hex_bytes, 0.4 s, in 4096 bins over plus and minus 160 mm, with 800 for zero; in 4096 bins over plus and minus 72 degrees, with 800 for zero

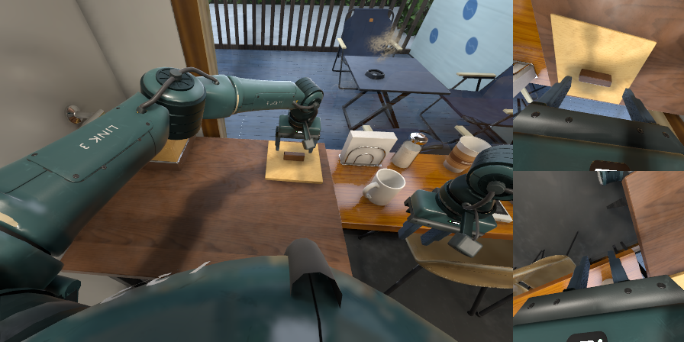R 340 426 190, 0 100 0, -96 0 29, 34. L 120 448 494, 3 98 22, -99 0 11, 94. Base. Head 11 49. Camera 534, 0 75 66, 100 0 0

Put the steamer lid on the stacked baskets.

800800800800800800B028137A882F800800800259800800800800800
